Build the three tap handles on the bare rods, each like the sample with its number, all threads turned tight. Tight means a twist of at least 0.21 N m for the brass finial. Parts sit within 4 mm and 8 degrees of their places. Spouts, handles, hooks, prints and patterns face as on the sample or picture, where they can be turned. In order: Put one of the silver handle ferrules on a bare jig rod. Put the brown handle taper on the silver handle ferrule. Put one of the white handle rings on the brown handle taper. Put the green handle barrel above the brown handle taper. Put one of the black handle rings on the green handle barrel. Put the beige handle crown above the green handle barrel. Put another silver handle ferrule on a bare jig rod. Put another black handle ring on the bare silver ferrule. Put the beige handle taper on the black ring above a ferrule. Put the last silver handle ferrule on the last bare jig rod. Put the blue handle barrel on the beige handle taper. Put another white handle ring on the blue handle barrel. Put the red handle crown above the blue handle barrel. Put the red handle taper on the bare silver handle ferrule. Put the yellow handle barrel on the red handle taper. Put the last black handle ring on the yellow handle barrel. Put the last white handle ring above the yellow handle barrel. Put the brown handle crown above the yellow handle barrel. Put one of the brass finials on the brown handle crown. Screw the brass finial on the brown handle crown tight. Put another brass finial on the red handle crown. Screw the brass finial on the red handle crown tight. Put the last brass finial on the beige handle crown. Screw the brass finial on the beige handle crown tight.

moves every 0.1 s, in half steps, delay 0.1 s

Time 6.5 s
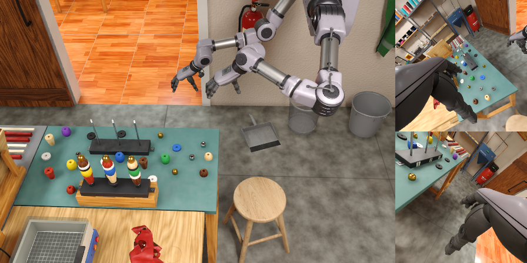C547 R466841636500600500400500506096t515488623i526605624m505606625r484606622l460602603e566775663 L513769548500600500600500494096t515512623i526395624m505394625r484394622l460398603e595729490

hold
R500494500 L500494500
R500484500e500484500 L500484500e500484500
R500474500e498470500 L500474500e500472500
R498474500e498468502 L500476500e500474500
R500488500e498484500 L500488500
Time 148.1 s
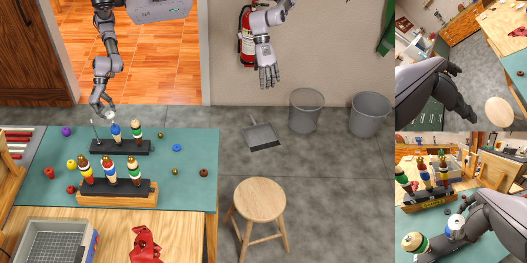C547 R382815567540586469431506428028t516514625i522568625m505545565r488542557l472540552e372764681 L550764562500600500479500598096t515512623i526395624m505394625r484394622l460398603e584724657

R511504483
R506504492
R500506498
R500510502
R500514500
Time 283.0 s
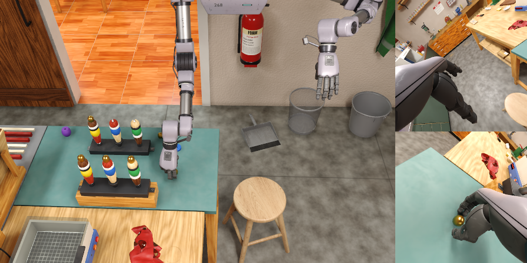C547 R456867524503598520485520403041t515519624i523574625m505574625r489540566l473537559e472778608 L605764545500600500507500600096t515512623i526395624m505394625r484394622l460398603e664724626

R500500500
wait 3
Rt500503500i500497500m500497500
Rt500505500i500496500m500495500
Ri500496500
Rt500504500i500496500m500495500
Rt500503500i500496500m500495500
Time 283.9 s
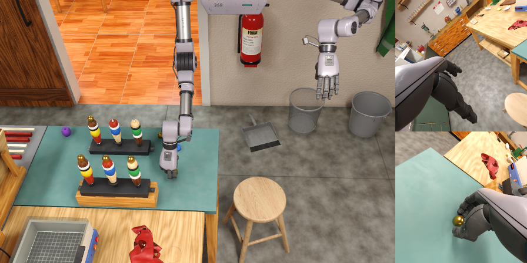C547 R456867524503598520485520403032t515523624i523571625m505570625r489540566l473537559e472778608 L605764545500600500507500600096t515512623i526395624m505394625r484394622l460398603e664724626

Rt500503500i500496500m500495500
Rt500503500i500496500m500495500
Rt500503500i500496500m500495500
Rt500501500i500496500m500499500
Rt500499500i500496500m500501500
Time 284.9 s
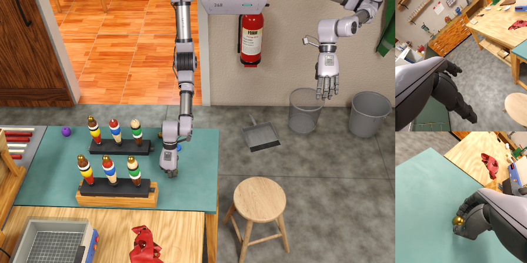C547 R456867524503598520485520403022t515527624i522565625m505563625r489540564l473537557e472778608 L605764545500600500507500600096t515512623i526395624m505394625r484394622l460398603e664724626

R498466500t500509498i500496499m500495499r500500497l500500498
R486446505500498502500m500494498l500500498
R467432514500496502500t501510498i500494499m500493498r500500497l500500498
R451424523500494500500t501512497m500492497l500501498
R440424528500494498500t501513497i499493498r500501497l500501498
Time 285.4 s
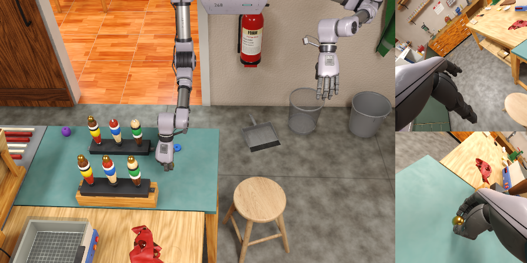C547 R451854526502598519487519403021t515527624i522564625m505563626r489540560l473537554e471781615 L605764545500600500507500600096t515512623i526395624m505394625r484394622l460398603e664724626

R434424530500492500500t501514496l500501498
R430424530502492500500r500501498l500501498
R430426530502492500500m500492497r500501498
R426426530502492500500l500501499
R426432532500490500500
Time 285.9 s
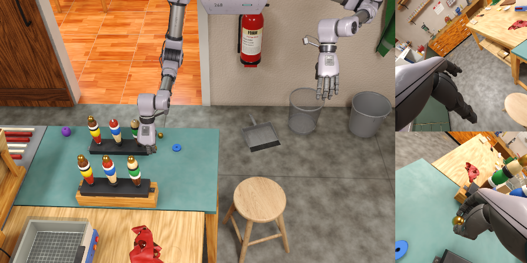C547 R433834534500598519494519402021t515528624i522564625m505563626r488542556l473539552e456783626 L605764545500600500507500600096t515512623i526395624m505394625r484394622l460398603e664724626

R422432533500488498500
R420438535502488498500
R416442535502486500500
R416450535500484500500
R412456535500482500500
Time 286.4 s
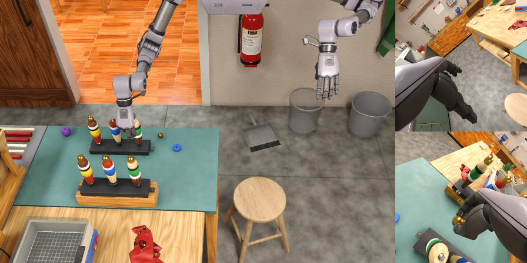C547 R411817544498598520506520402021t515528624i522564625m505563626r488542556l472540551e429776635 L605764545500600500507500600096t515512623i526395624m505394625r484394622l460398603e664724626

R408462538500480500500
R406470538500478500500
R406478540500478498500
R402482544500478498500
R405486548500480500500
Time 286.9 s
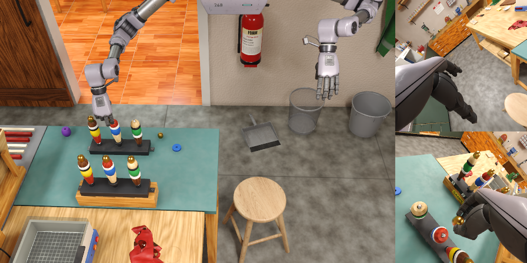C547 R386809554494598519526520405021t515528624i522564625m505563626r488542556l472540551e403755645 L605764545500600500507500600096t515512623i526395624m505394625r484394622l460398603e664724627

R409488548500482500500
R407490550500482500500
R405492550500482500500
R409494552502484500500
R411496551502484500500
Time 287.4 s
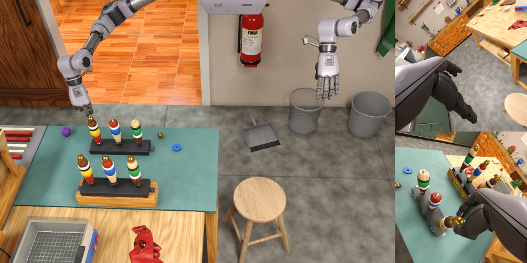C547 R360806567491598517542519411021t515528624i522564625m505563626r488542556l472540551e393738647 L605764545500600500507500600096t515512623i526395624m505394625r484394622l460398603e664724627

R415496549500486502500
R430498542500488502500
R448498531502492500500
R467500520502494500500
R483502511
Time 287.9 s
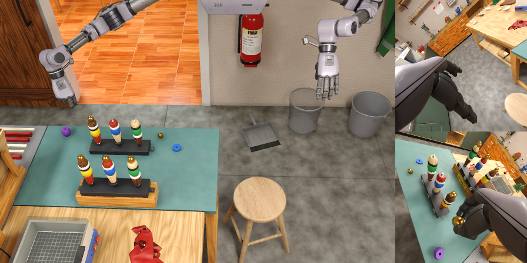C547 R341805578490598516551519416021t515528624i522564625m505563626r488542556l472540551e393736638 L605764545500600500507500600096t515512623i526395624m505394625r484394622l460398603e664724626

hold
hold
hold
hold
B499500501
B493504510
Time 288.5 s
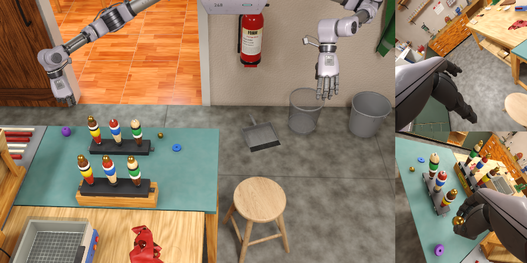C547 R339806579489598517552520417021t515528624i522564625m505563626r488542556l472540551e394737635 L605764545500600500507500600096t515512623i526395624m505394625r484394622l460398603e664724626

B482511527
B470518545
B462523556
B458525562
B461523557
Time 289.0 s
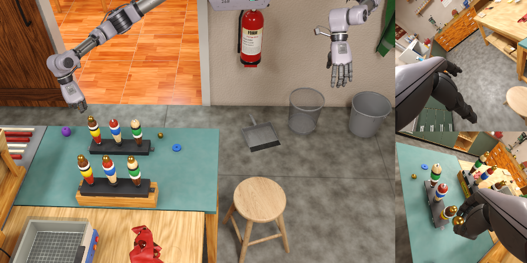C547 R357805568487598515561520424021t515528624i522564625m505563626r488542556l472540551e405737630 L626764566500600500495500600096t515512623i526395624m505394625r484394622l460398603e674724655

B468519547
Rt502513497m500491496r500501500l500501500 B478513531
B491505513
hold
hold
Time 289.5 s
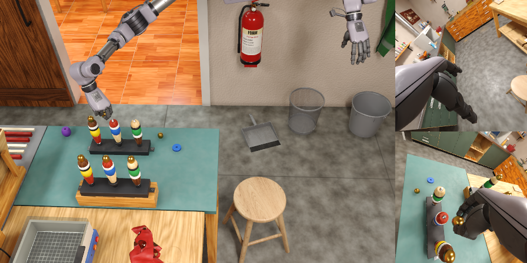C547 R382806559485598514572520434021t515527624i522564625m505563625r488543556l472540551e419737627 L647764597500600500480500598096t515512623i526395624m505394625r484394622l460398603e682724691

hold
hold
hold
hold
R502516496
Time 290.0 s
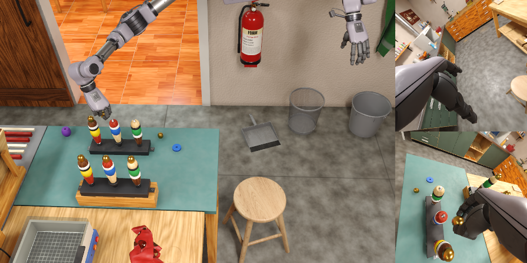C547 R381806558485598513572520433021t515527624i522564625m505563625r488543556l472540551e418737627 L647764596500600500480500598096t515512623i526395624m505394625r484394622l460398603e682724690

R504532494500498500500
R506532494
R504522496500498500500
R502512498
hold
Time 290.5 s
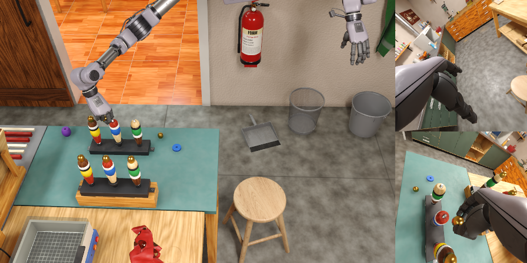C547 R382812557485598513573520434021t515527624i522564625m505563625r488543556l472540551e423739621 L647764596500600500480500598096t515512623i526395624m505394625r484394622l460398603e682724690

Rt500514496
hold
hold
hold
hold
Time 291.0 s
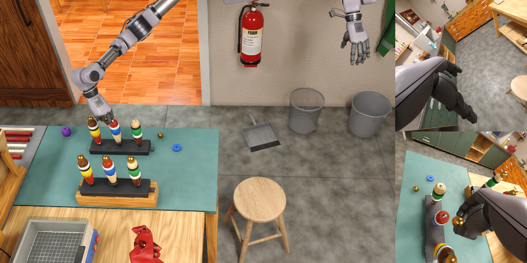C547 R382812557485598513573520434021t514527624i522564625m505563625r488543556l472540551e423739620 L647764596500600500480500598096t515512623i526395624m505394625r484394622l460398603e682724690

R511500511500498500500
R523502523500494500500
R528506528
R523508521500496500500
R513508511
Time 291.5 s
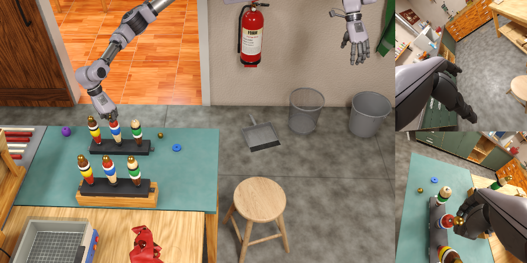C547 R387813562484598513575520437021t514527624i522564625m505563625r488543556l472540551e418739631 L647764596500600500480500598096t515512623i526395624m505394625r484394622l460398603e682724690

R506506504500498498500
R500504500500490498500
R498506500500478500500
R502506500500470500500
R502504502500466500500
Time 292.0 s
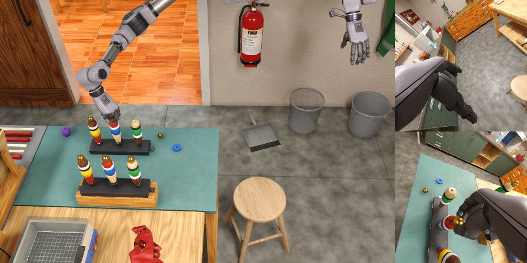C547 R387815563483598511582520446021t514527624i522564625m505563625r488543556l472540551e418740631 L647764596500600500480500598096t515512623i526395624m505394625r484394622l460398603e682724690

R500504502500462500500
R500504502502464500500
R500504502502468500500
R500504500500472502500
R500502500500484502500
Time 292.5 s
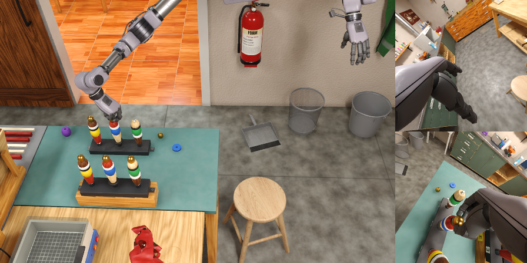C547 R388816563481598505595519475021t514528624i522564625m505563625r488543556l472540551e425742619 L647764596500600500480500598096t515512623i526395624m505394625r484394622l460398603e682724690

R500502500
hold
hold
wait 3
R498502498500524500500t502520494i499491497m500489495
R498502496500550500500t502521494
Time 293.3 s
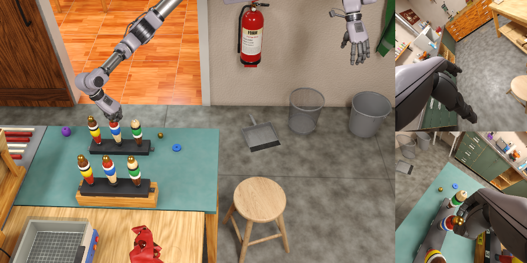C547 R388817563481598504596520479021t515527624i522564625m505562625r488543556l472540551e427741617 L647764596500600500480500598096t515512623i526395624m505394625r484394622l460398603e682724690

R496500496500576502500
R496500494500598502500
R496500494500604500500
R498500496498600500500
R498498496498592500500
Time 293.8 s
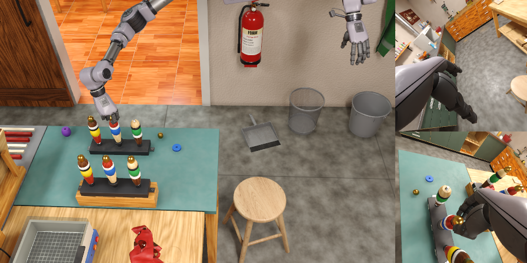C547 R387817563488598517557521421020t516528624i522564625m505562625r488543556l472540551e415738638 L647764596500600500480500598096t515512623i526395624m505394625r484394622l460398603e682724690

R498498496498586500500
R498498494498584500500
R498498496498584500500
R498498496498582500500
R496500496498588500500
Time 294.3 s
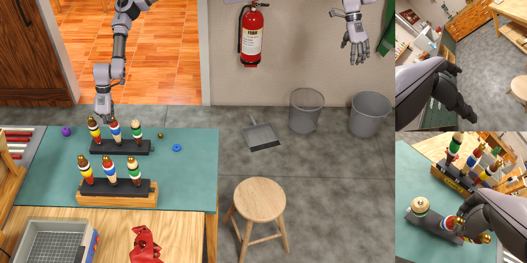C547 R387817563503598520482521404020t514527624i522563625m505562625r488543556l472540551e409730648 L647764596500600500480500598096t515512623i526395624m505394625r484394622l460398603e682724690

R496500498498600500500
R494498498498608500500
R494498500498612500500
R496498500500612500500t505522493i500494498
R496500500500614500500
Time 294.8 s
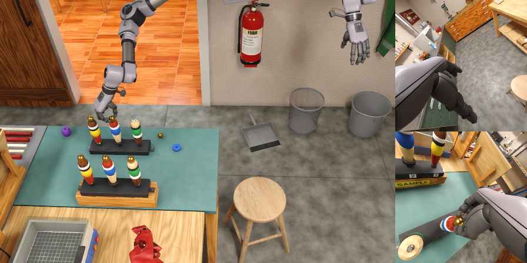C547 R387817563518598508412520457020t512527624i522562624m505562625r488543556l472540551e415742649 L647764596500600500480500598096t515512623i526395624m505394625r484394622l460398603e682724690

R498498500500612500500
R498498502500610500500
R500498502502612500500t507524493i500495499
R502498500502612500500
R502498500500612500500
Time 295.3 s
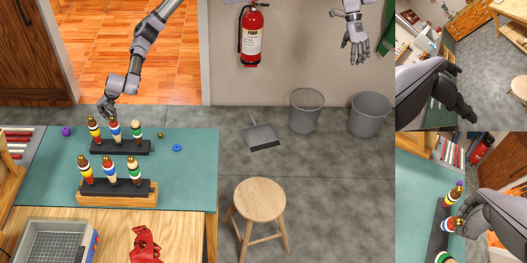C547 R386817563516598488419520555020t512526624i522562624m505562625r488543556l472540551e429756632 L647764596500600500480500598096t515512623i526395624m505394625r484394622l460398603e682724690

R502500500500612500500
R502500500500602498500t508522493i500493498m500488495
R502498498500580498500
R502500498500554500500
R500500498500528500500
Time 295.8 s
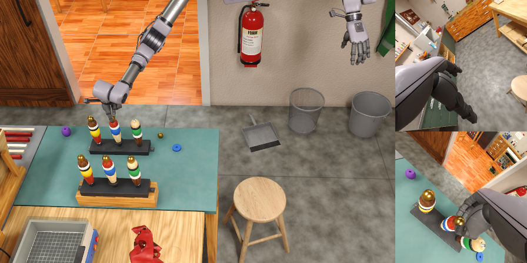C547 R387817564500598480497520598020t512528624i522563625m505564625r488543556l472540551e438749611 L647764596500600500480500598096t515512623i526395624m505394625r484394622l460398603e682724690

Rt508521494m500486495
hold
hold
R498500498500496500500t505513497i500495499m500492497
R498500498500492500500t500502500i500499500m500498500
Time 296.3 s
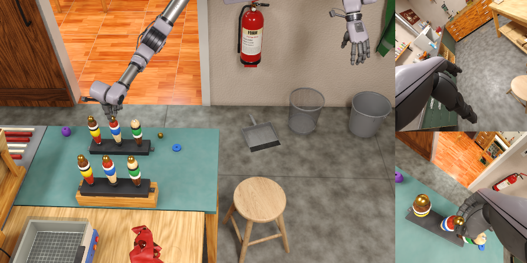C547 R387817564498598480509520598020t514528624i522563625m505564625r488543556l472540551e439747607 L647764596500600500480500598096t515512623i526395624m505394625r484394622l460398603e682724690

R496500498498482500500t499499500i500500499m500501500
R496500498498470498500i500500499
R496502498498448498500t500499500i500501500m500501500
R498500496498426498500t500499499m500500499
R500500498498410498500t500496499i500504500m500503499
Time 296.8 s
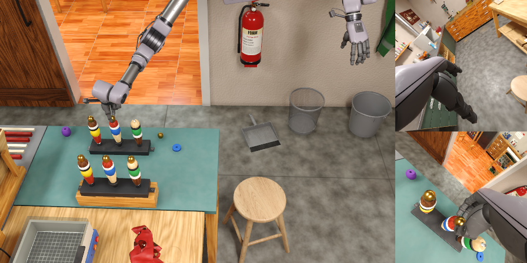C547 R386817563503598480485521597024t513527624i522564625m505567626r488543556l472540551e437751614 L647764596500600500480500598096t515512623i526395624m505394625r484394622l460398603e682724690

R500500496498396498500t501495500i500505500m500505499r500498504l500498503
R498502496498390496500t502497500r500497506l501498505
R498502494498388496500m500502500r500498507l501498506
R500500494498392496500t501500500r500499506l500499505
R502500494498392496500i500501500r500500504
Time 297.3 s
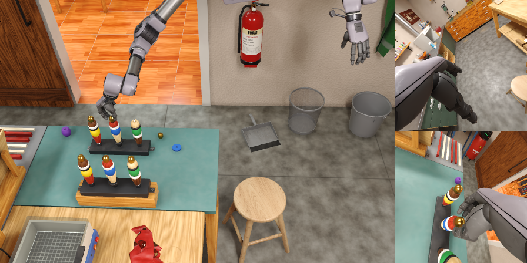C547 R386817563520597490413523543033t514522624i523570625m505571625r489540561l473538556e427755634 L647764596500600500480500598096t515512623i526395624m505394625r484394622l460398603e682724690

R502500494500392496500r500500503l500500502
R502500494500392496500
R502500494500392494500
R502498496502394496500
R502498496502394496500
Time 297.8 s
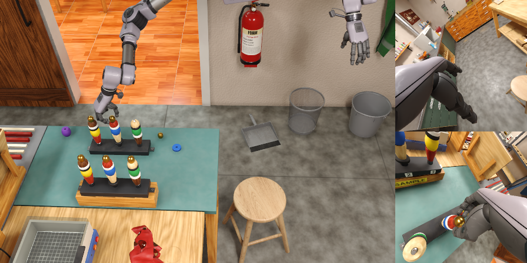C547 R387817562522596515419526448034t515522624i523571625m505571625r489540566l473538559e415742647 L647764596500600500480500598096t515512623i526395624m505394625r484394622l460398603e682724690

R502500498502396496500
R502498498502400498500
R504498498502400500500
R504500500502398500500
R504500502504394500500
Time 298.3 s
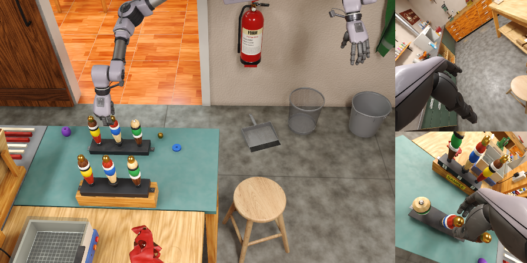C547 R387817562500596530497530405034t515522624i523571625m505571625r489540566l473538559e413737644 L647764596500600500480500598096t515512623i526395624m505394625r484394622l460398603e682724690

R504498504504394502500
R506500506502392502500
R502502506502390500500
R500500506502390500500
R502500506500390500500
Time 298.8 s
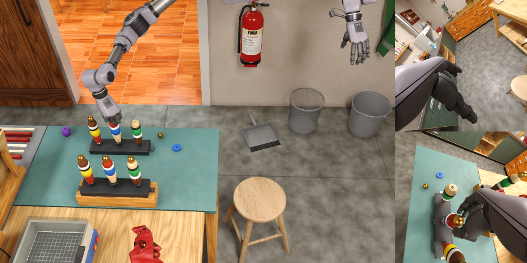C547 R387817563474595517579531447034t515522624i523571625m505571625r489540566l473538559e420743631 L647764596500600500480500598096t515512623i526395624m505394625r484394622l460398603e682724690

R498500508502390502500
R496500506502404502500
R498500504502428502500
R496500506502456502500
R498500502
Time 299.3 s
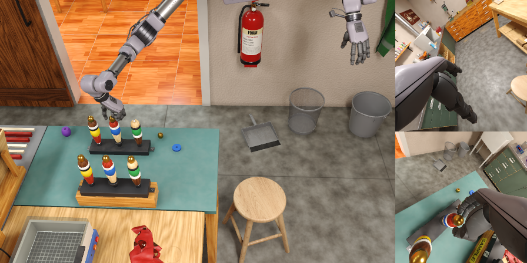C547 R387817563471595490590531530034t515522624i523571625m505571625r489540566l473538559e429745618 L647764596500600500480500598096t515512623i526395624m505394625r484394622l460398603e682724690

R498500500500496502500
R500500500
hold
Rm500501500
Rt500503500i500497500m500497500
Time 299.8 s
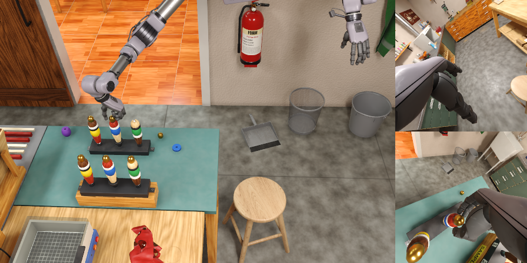C547 R387817563471595487587532538034t515522624i523571625m505571625r489540566l473538559e429746618 L647764596500600500480500598096t515512623i526395624m505394625r484394622l460398603e682724690

R500500500500498500500t500504500i500496500m500496500
R500500500500496500500t500504500i500496500
Rt500504500i500501500m500496500
Rt500503500i500501500m500496500
Rt500503500m500501500
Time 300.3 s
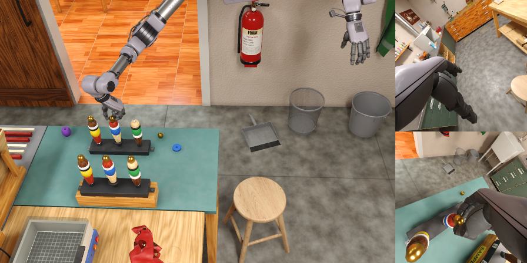C547 R387817563471595487586532539026t515528624i522569625m505567625r489540566l473538559e429746618 L647764596500600500480500598096t515512623i526395624m505394625r484394622l460398603e682724690

R498500500500504500500t500503500m500501500
R500500500500510500500t501500500i500499500m500499500
R502500498500524500500t501506499i500496500m500494499r500500499l500500499
R502500498500542500500t501507498i500495499m500493498r500500497l500500497
R502500496500568500500t501508498m500495498
R500500494500596500500t501510497i500496499m500495498r500500497
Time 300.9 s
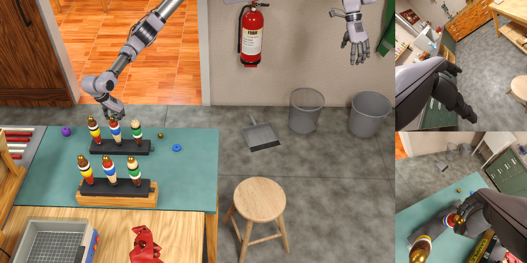C547 R387817563469595493592532523023t515529624i522568625m505566625r489540565l473538558e428746619 L647764596500600500480500598096t515512623i526395624m505394625r484394622l460398603e682724690

R500500492498612500500t502513497i500495499m500494498r500500497l500500498
R500500492498616500500t502514496i500494499m500493498l500500498
R500500492498614500500t502516495i499493498m500492497r500500497l500500498
R498500492498614500500t502518494i499492498m500491497r500501497l500501498
R498500492498614500500t502520493l500501498
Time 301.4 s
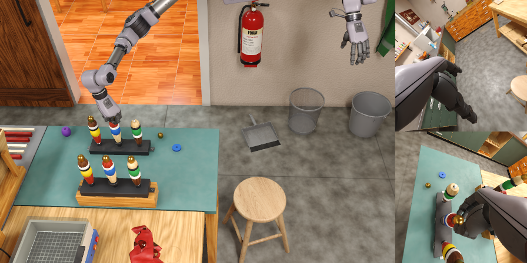C547 R387817563476595522569533435022t515529624i522567625m505565625r489540560l473538555e419743633 L647764596500600500480500598096t515512623i526395624m505394625r484394622l460398603e682724690

R496500492498610500500r500501497l500501498
R496500492498608500500r500501498l500501498
R494500494498610500500
R494500496498612500500
R494500496498614500500
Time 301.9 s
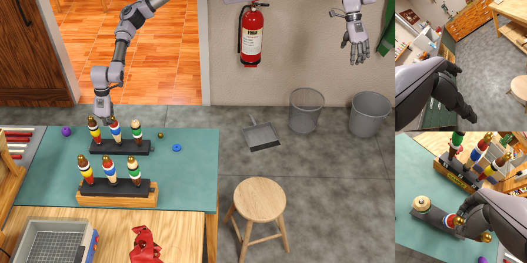C547 R387817563507595532479532408021t513528624i522565625m505564625r488542557l472540552e414739644 L647764596500600500480500598096t515512623i526395624m505394625r484394622l460398603e682724690

R494500498498614502500t506521493i500496498r500501499l500501499
R494498500500618502500
R494498502500614500500
R494500502500616500500
R496498502500616502500
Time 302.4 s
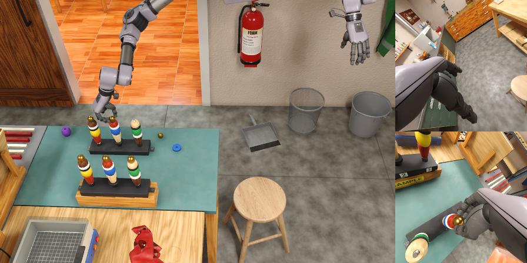C547 R386817563531595509409532474021t513528624i522564624m505564625r488543556l472541551e417745644 L647764596500600500480500598096t515512623i526395624m505394625r484394622l460398603e682724690

R498498502500616502500
R498498502500614500500t507523493i500497500
R500498502500614500500
R502500502500614500500
R502500502500616500500
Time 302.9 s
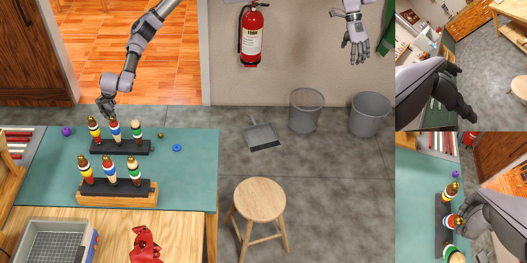C547 R387817564522595477434532568022t512528624i522565624m505565625r488543556l472541551e426752633 L647764596500600500480500598096t515512623i526395624m505394625r484394622l460398603e682724690

R502500502500604500500
R502500500502584500500t507521493i500494498m500490496
R500500500502554500500
R498500500500526500500
hold
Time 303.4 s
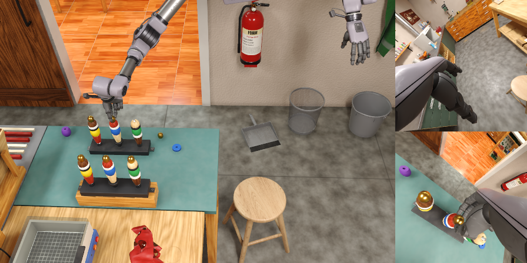C547 R387817563498595469506531595021t514530624i522566625m505566625r488543556l472541551e431751622 L647764596500600500480500598096t515512623i526395624m505394625r484394622l460398603e682724690

R494500502
hold
R494500502500498500500t503511497i500496499m500494498
R494500502500494502500t500501500i500499500m500499500
R494500500500488502500t500499500i500501500m500501500
R492500500500478500500
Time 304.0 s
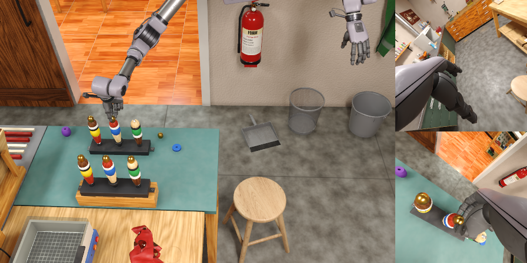C547 R387817564498595469507531595022t515529624i522567625m505566625r488543556l472541551e431751622 L647764596500600500480500598096t515512623i526395624m505394625r484394622l460398603e682724690

R494500500500460500500t501500500i500501500m500502500
R496500498500438500500t501500500i500502500
R496500498500420500500t500497500i500503500m500503500
R496500496500404500500i500502500
R496500496500394500500i500499500
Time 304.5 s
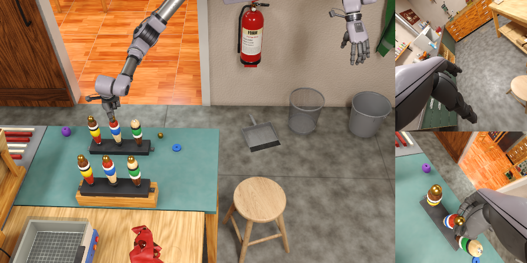C547 R386817563512595470465532588027t515527624i522569625m505569625r488543556l472541551e429753627 L647764596500600500480500598096t515512623i526395624m505394625r484394622l460398603e682724690

R498500494500390500500t500498500i500500501r500498504l500498504
R498500492500388500500r500497506l501497505
R500500492500392500500i500502500r500498508l501498506
R502500492500390500500t500499500i500501500l500499505
R502500494500392500500r500500504l500500504
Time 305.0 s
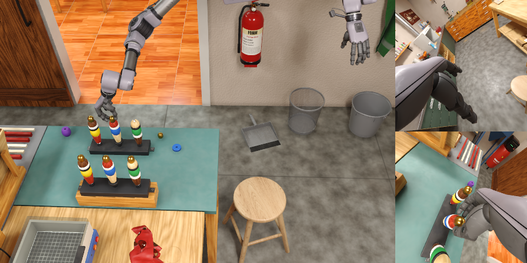C547 R386817563531595495406531516032t515524624i523570625m505571625r489540561l473538555e421750639 L647764596500600500480500598096t515512623i526395624m505394625r484394622l460398603e682724690

R504500494500390498500
R504500494500390498500r500500502
R506500496498390498500r500500501
R506500498498392500500
R504498498500392500500
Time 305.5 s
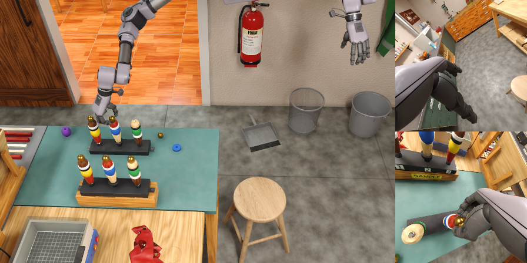C547 R387817562520595524438532428032t515523624i523571625m505571625r489540566l473538559e415741645 L647764596500600500480500598096t515512623i526395624m505394625r484394622l460398603e682724690

R506498498500392498500
R506500502500392498500
R504500504500390500500
R504500504500390500500
R504500504500388500500
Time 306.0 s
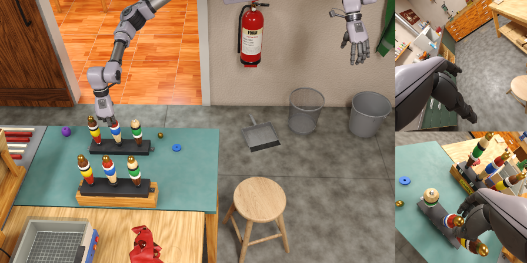C547 R388817563490595530529532410032t515523624i523571625m505571625r489540566l473538559e415740640 L647764596500600500480500598096t515512623i526395624m505394625r484394622l460398603e682724690

R504500506500388500500
R502500508500388500500
R500500508502390500500
R498500508502388502500
R498500506502400502500
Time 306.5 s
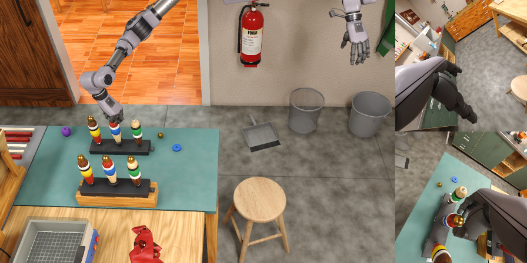C547 R387817563470595506593531479032t515523624i523571625m505571625r489540566l473538559e424745625 L647764596500600500480500598096t515512623i526395624m505394625r484394622l460398603e682724690

R496500506502420502500
R498500502502450502500
R498500502502478502500
hold
hold
